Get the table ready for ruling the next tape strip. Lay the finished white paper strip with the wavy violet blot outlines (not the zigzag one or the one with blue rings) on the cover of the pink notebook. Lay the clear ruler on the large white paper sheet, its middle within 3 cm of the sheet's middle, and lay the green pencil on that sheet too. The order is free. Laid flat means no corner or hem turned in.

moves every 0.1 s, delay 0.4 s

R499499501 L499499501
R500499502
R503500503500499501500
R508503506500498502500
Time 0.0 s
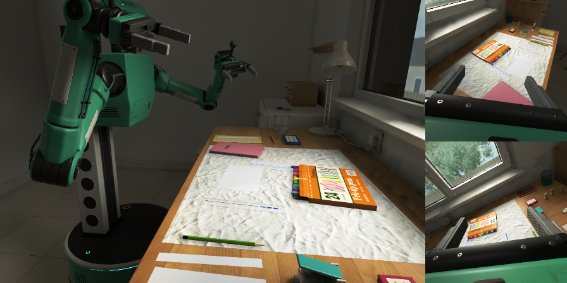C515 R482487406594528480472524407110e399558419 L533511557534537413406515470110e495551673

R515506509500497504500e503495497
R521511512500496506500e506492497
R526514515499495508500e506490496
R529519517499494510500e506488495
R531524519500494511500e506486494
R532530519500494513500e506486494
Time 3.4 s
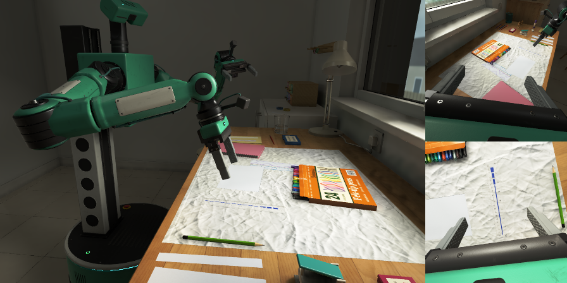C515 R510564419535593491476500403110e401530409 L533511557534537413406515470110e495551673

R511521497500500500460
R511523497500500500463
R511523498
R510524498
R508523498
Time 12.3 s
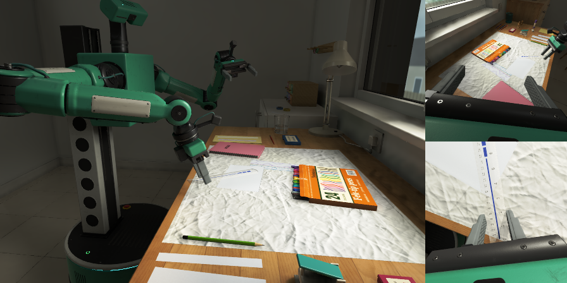C515 R494578438533593515542500409037e386511408 L533511557534537413406515470110e495551673

R521500509499481500500
R521499509499481500500
R520499509500481500500
R520499508500481500500
R520500508500481500500
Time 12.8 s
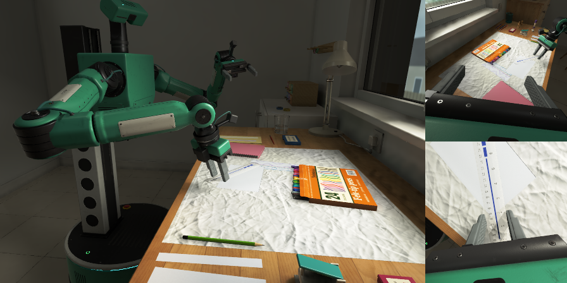C515 R505579442525593526571501429037e399536410 L534511557534537413406515470110e495551673

R519500508500481500500
R517502507500483500500
R514506506499486500500
R509511504499492499500
R503515502
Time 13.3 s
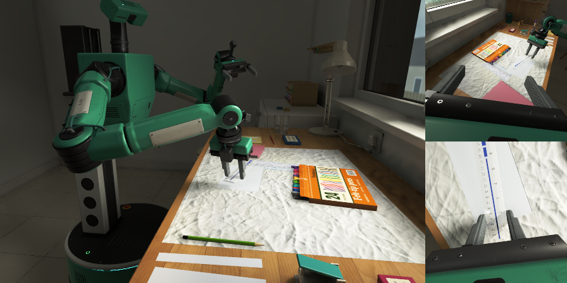C515 R517579446515593533590500457037e417547416 L534511557534537413406515470110e495551673

R499514501
R499511500
hold
R499501501
R499501501500500500500
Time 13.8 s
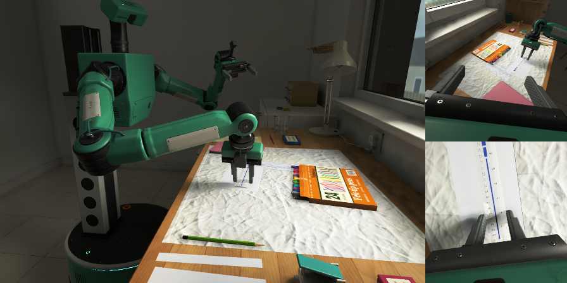C515 R522585448510593534596500473037e426550420 L533511557534537413406515470110e495551673

hold
hold
R499499501
R499497500500500500512
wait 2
R499498501
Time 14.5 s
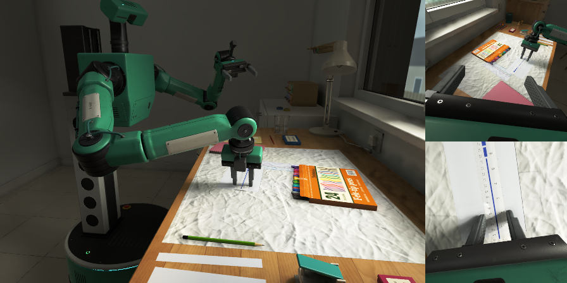C515 R522587448510593534596500473037e426551420 L533511557534537413406515470110e495551673

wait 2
R499489500
R498481497500501500497
R495479489500507500500
R492484481501514500500
R490489474501518499500
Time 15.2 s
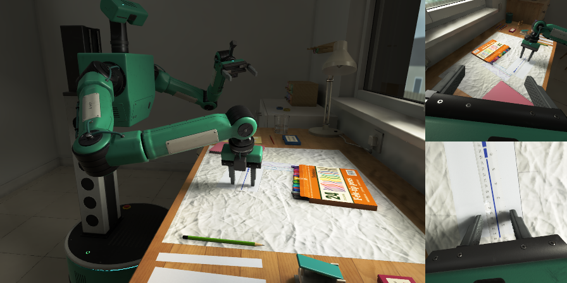C515 R522586448510593534596500473049e426551420 L533511557534537413406515470110e495551673

R489493470500520499497
R488494468500520499500
R488494468500520499500
R488493469500520499500
R488493469500520499497
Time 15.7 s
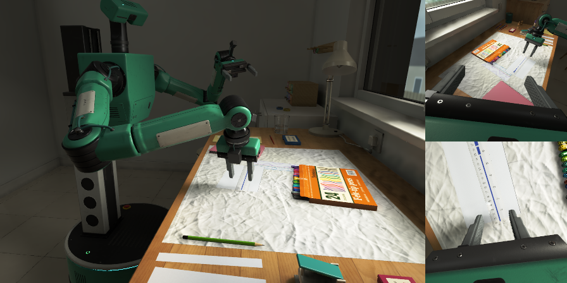C515 R519579440516593533591500458046e420546417 L533511557534537413406515470110e495551673

R488494468500520499500
R488494467500520499496
R488493468501520500500
R488493468501519499500
R487494468500519499500
